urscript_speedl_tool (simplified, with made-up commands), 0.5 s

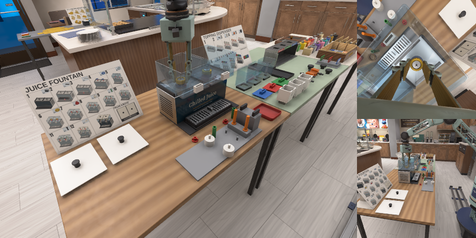R -12 349 773, 0 100 0, -97 0 24, 45. Base. Camera 558, -4 61 79, 100 6 0

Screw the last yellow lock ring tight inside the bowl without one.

speedl(in_tool([0.000, 0.000, 0.001, 0.00, 0.00, 1.55]), a=5)
rq_move(205)
set_base([0.000, 0.000, 0.000])
